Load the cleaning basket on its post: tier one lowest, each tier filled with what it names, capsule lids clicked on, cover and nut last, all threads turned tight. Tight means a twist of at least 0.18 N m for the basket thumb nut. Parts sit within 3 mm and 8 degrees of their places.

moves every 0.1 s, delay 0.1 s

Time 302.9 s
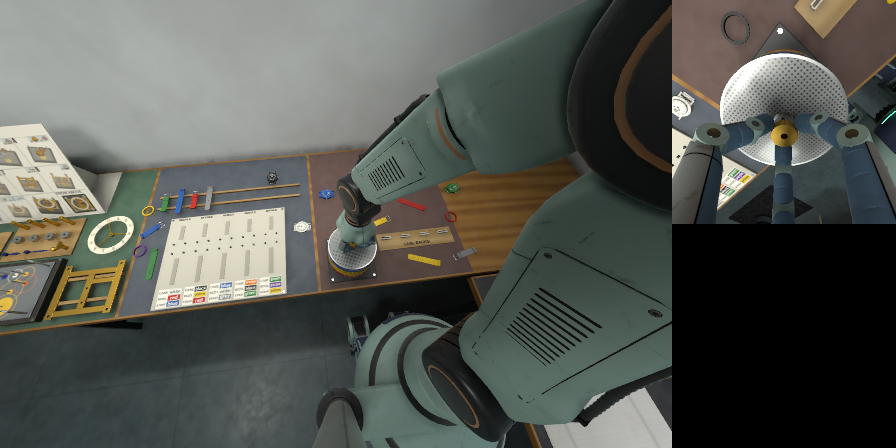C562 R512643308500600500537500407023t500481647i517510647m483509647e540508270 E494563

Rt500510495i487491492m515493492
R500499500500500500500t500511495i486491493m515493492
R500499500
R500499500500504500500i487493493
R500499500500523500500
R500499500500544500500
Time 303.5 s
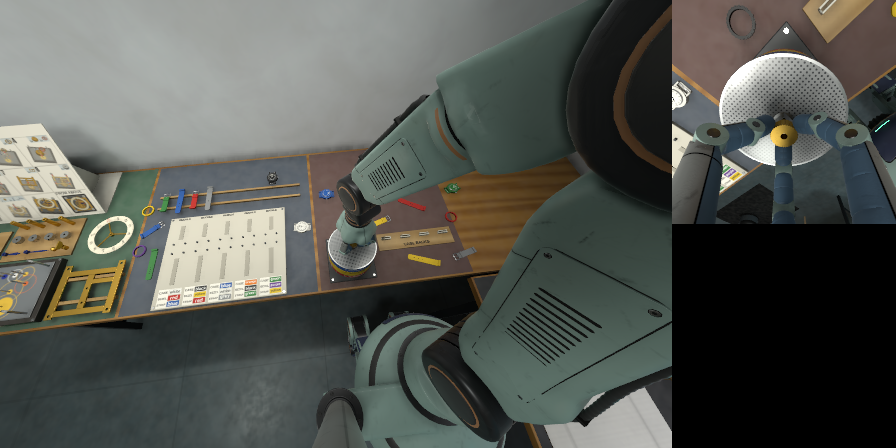C562 R512644308500600500539500408020t500482646i516509646m484509646e540508270 E494563

R500499500500554500500
R500499500500555500500
R500499500500556500500
R500499500500555500500
R500499500499555501500
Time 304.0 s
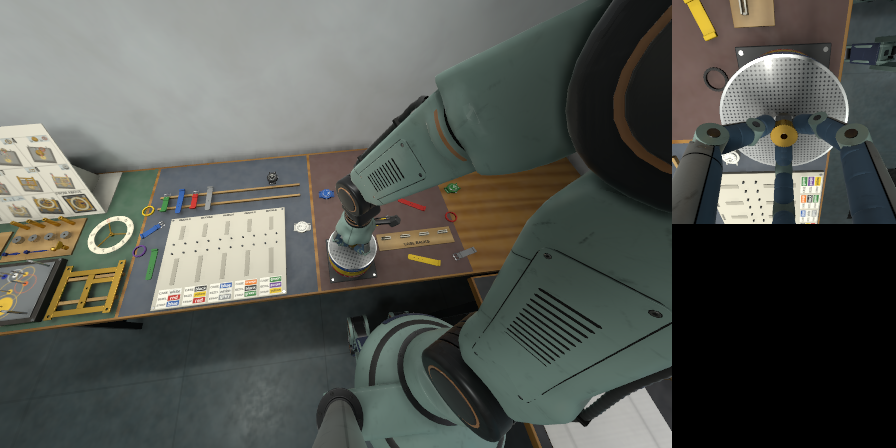C562 R512644308500600500449500414020t500482646i516509646m484509646e540508270 E494563

R500499500499556501500
R500499500500555500500
R500499500500555500500
R500499499500555500500
R500499500500555500500
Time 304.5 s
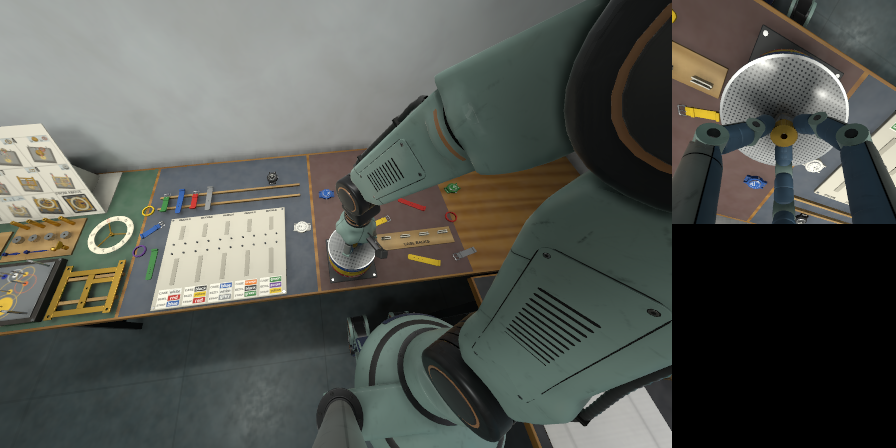C562 R512644308500600500400500501020t500482646i516509646m484509646e540508270 E494563

R500499500500556501500
R500499500500556501500
R500499500499556501500
R500499500499555500500
R500499500500556500500
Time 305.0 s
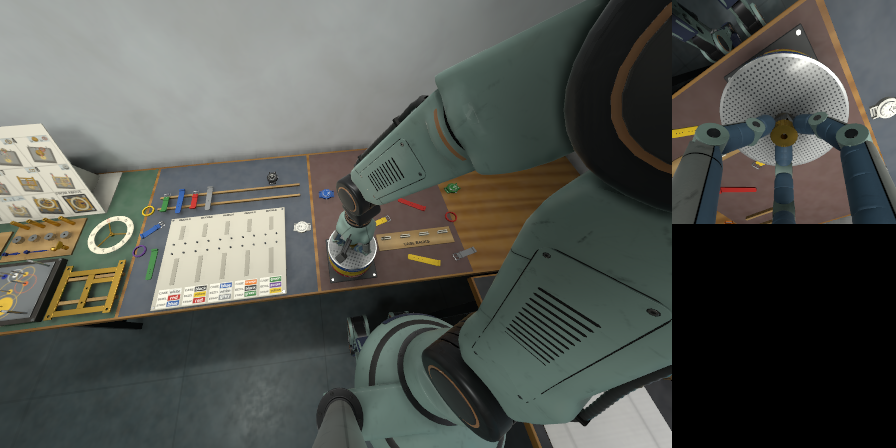C562 R512644308500600500450500586020t500482646i516509646m484509646e540508270 E494563

R499499500500556500500
R499499500500555501500
R500499500500555501500
R500499500500555500500
R499499500500556500500
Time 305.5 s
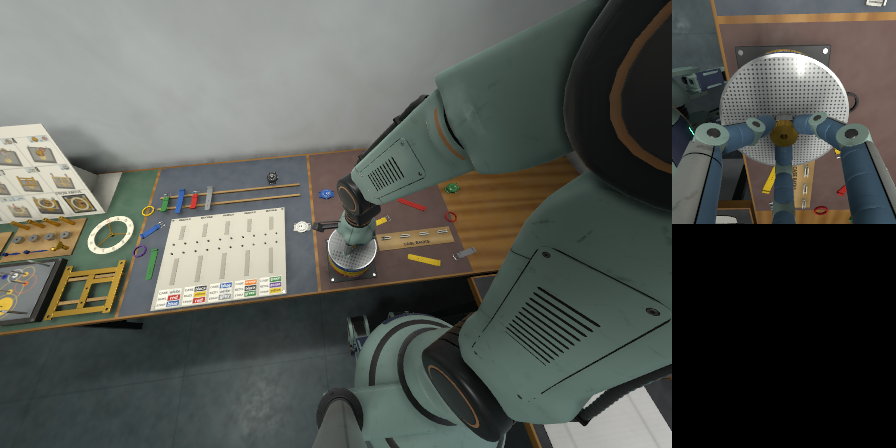C562 R512644308500600500549500587020t500482646i516509646m484509646e540508270 E494563

R499499500500556500500
R500499500500555500500
R500499500500555500500
R500499500500556501500t500508496i490494495m510494495
R500499500500556501500t500503499i496498499m504498499
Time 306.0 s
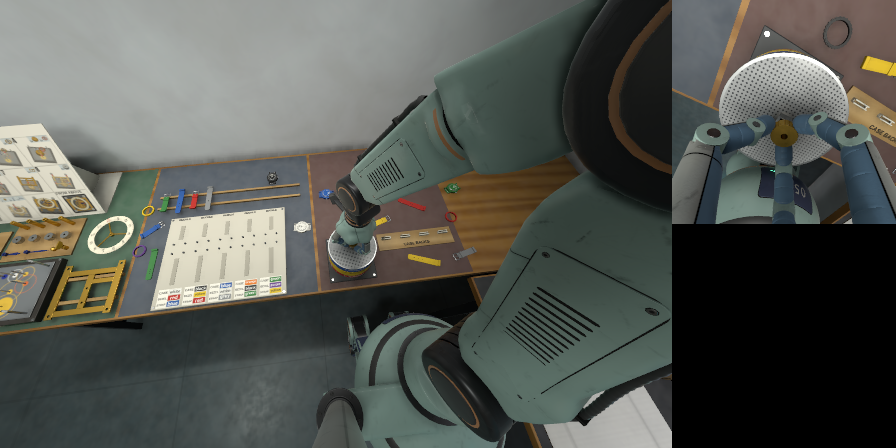C562 R512644308500600500600500502020t500482646i516509646m484509646e540508270 E494563

R500499500500552500500t500499500i501501500m499501500
R500499500500532500500t500497500i502502500m497502500
R500500500500512500500i502501499
hold
R500500500t500499500m498501500
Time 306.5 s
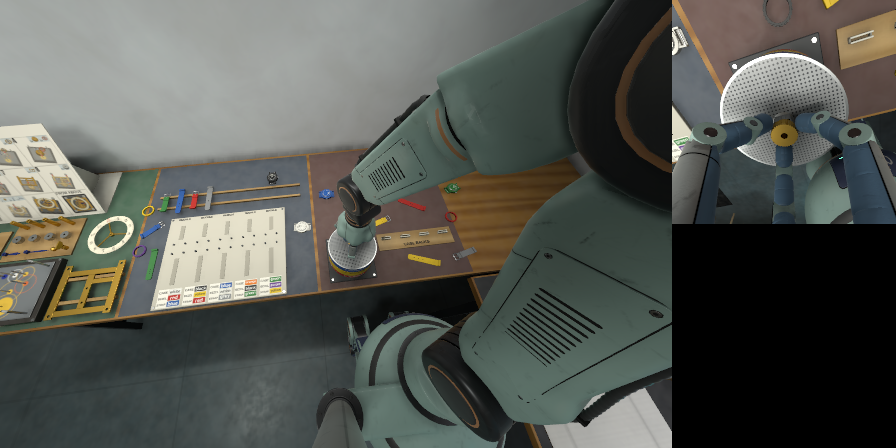C562 R512644308500600500577500436026t500479646i518511646m482511647e540508270 E494563

Rt500499500i501501501
Rt500498500
R500500500500496500500
R500500500500477500500
R500500500500456499500
R500500500500446499500
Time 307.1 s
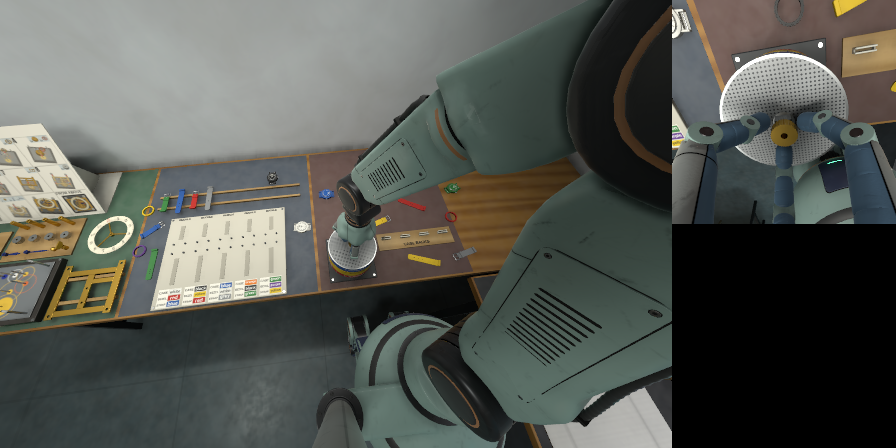C562 R512644308500600500590500456030t500477646i520512647m480512647e540508270 E494563

R500500500500444500500
R500500500500445500500
R500500500500445500500
R500500500500445500500
R500500500500444500500
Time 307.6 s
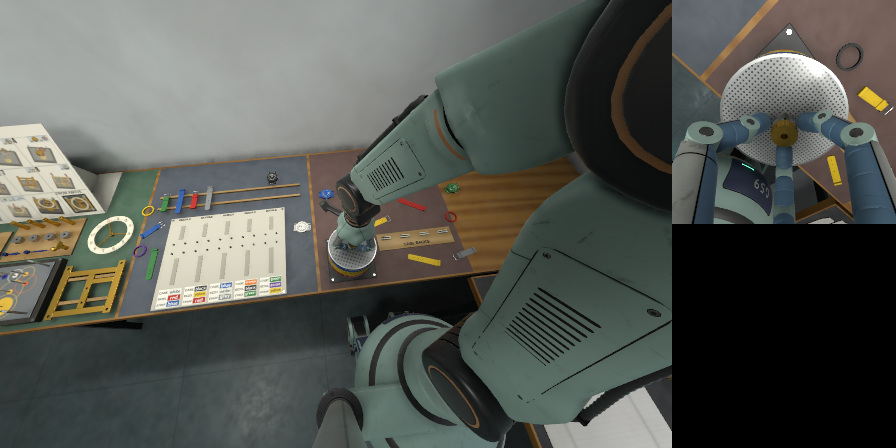C562 R512644308500600500584500554030t500477646i520512647m480512647e540508270 E494563

R500500500500444500500
R500500500500445500500
R500500500500444500500
R500500500501444500500
R500500500501445500500
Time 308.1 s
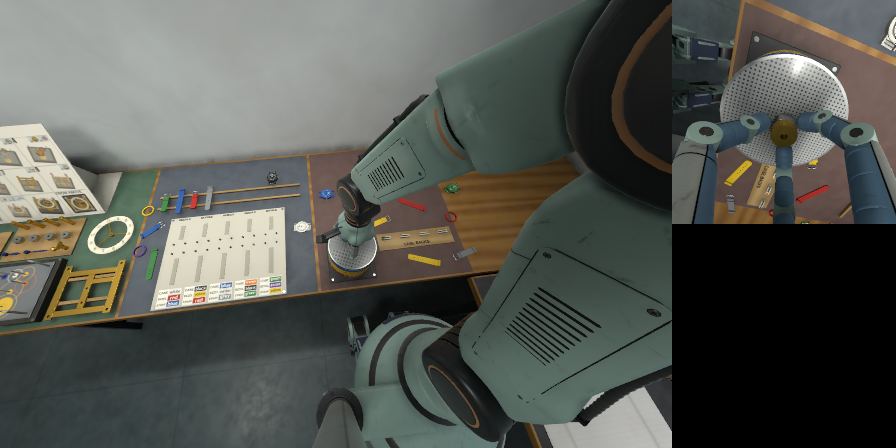C562 R512644308500600500495500600030t500477646i520512647m480512647e540508270 E494563

R500500500500445499500
R500500500500445499500
R500500500500444500500
R500500500500444500500
R500500500500444500500
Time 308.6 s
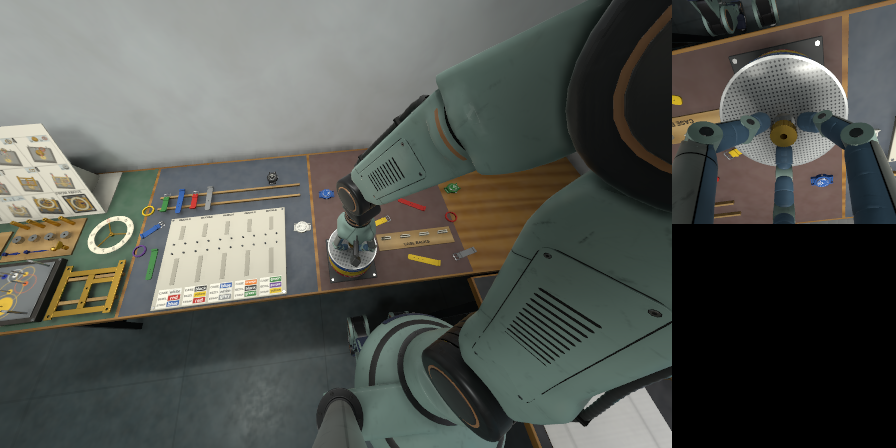C562 R512644308500600500411500546030t500477646i520512647m480512647e540508270 E494563

R500500500500445499500
R500500500501445499500
R500500500500445500500
R500500500500445500500
R500500500500444500500
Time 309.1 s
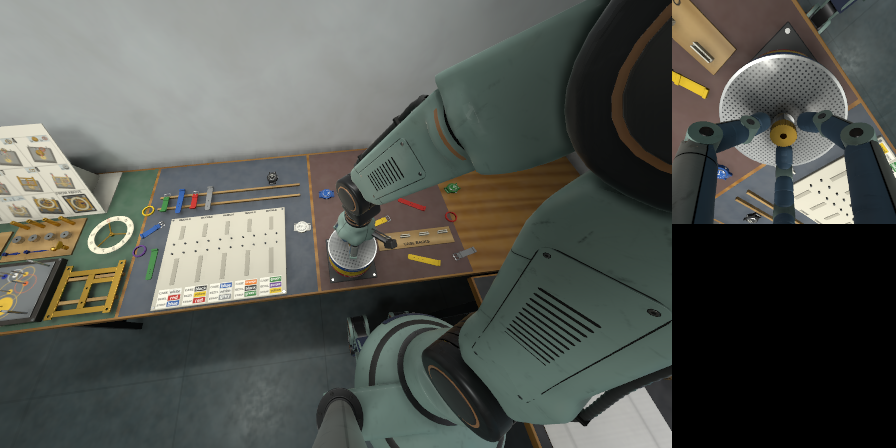C562 R512644308500600500415500447030t500477646i520512647m480512647e540508270 E494563

R500500500500445500500
R500500500501444500500
R500500500501444500500t500504501i496497500m504497500
R500500500500445499500
R500500500500449499500t500505500i496497500m504497500
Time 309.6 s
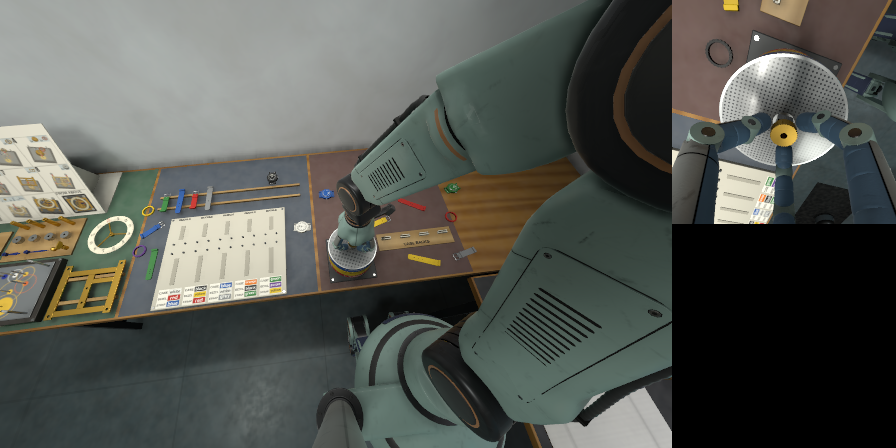C562 R512644308500600500503500400026t500478647i518510647m482510647e540508270 E494563

R500500500500467500500t500502499i497498499m503499499
Rt500506497i491495496m508496496
Rt500510495i486491492m513494493
R500500500500500500500t500508497i489493494m511495495
Rt500507497i490493495
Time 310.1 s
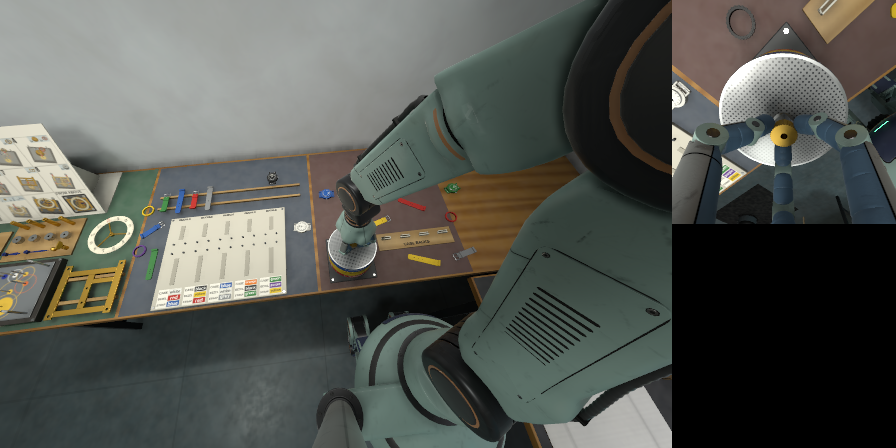C562 R512644308500600500541500409021t500481646i516510646m484508646e540508270 E494563

R500499500500504500500i491493495m510496496
R500499500500523500500
R500499500500544500500m510496495
R500499500500554500500t500508497i489494495m510494495
R500500500500555500500t500509496i487494493m511492494
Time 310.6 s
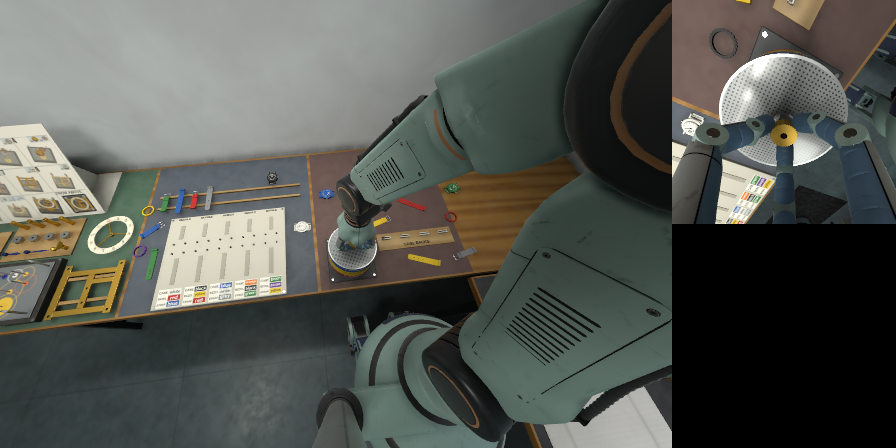C562 R512644308500600500499500400021t500481646i517508646m485510646e540508270 E494563

R500500500500556500500t500510495i485494492m512491493
R500499500500555501500i484494492
R500499500500555501500
R500499500500555500500
R500499500500555500500
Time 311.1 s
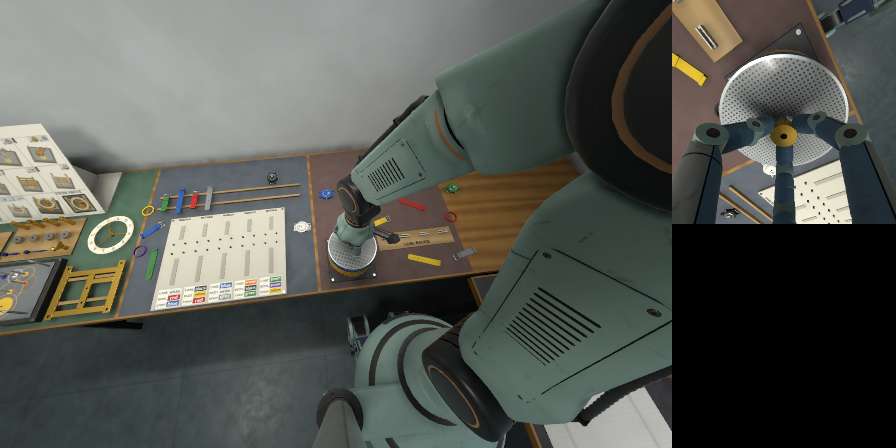C562 R512644308500600500413500450020t500482646i516508646m485509646e540508270 E494563

R500499500500556500500
R500499500499556501500
R500499500499556501500m512490492
R500499500500556500500
R500499500500556500500
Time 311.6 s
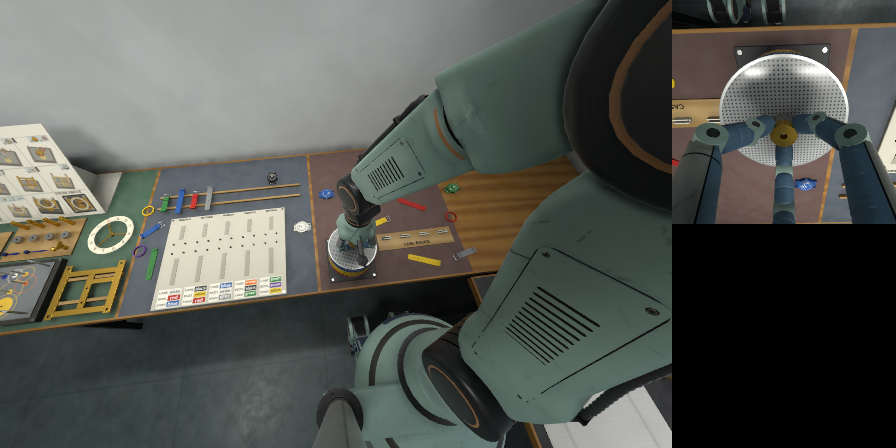C562 R512644308500600500413500550020t500482646i516508646m485509646e540508270 E494563

R500499500500556500500
R500499500500555501500
R500499500500555501500
R500499500500555500500
R500499500500555500500
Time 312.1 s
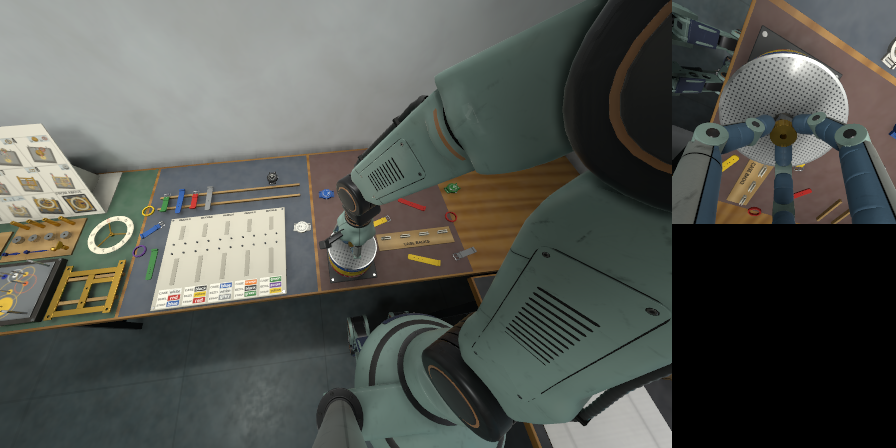C562 R512644308500600500499500600020t500481646i516508646m484508646e540508270 E494563

R500499500500556501500
R500499500500556501500
R500499500500556500500
R500499500500555500500
R500499500500555501500
